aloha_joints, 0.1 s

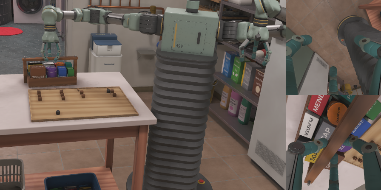R joints 97 123 -91 81 -125 112 73, 79 -738 1019, 9 5 -99, 87 48 11, 34, tips 0 -21 146, 23 15 148, -23 15 148. L joints 113 58 -80 119 -118 141 -58, 368 285 1214, 0 0 -100, 34 -94 0, 92, tips 0 53 146, 47 -27 147, -46 -27 147. Torso joints 433. Base. Camera 2038 -36 1648, -93 -8 -37, -12 99 8
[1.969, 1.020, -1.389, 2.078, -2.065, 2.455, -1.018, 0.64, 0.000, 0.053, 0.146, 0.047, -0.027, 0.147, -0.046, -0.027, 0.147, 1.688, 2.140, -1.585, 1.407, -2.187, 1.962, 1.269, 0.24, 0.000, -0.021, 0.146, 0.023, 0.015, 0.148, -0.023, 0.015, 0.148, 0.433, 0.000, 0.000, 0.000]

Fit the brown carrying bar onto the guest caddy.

[1.969, 1.019, -1.389, 2.079, -2.065, 2.455, -1.017, 0.64, 0.000, 0.053, 0.146, 0.047, -0.027, 0.147, -0.047, -0.027, 0.147, 1.690, 2.142, -1.588, 1.405, -2.186, 1.959, 1.267, 0.24, 0.000, -0.021, 0.147, 0.023, 0.015, 0.148, -0.023, 0.015, 0.148, 0.433, 0.000, 0.000, 0.000]
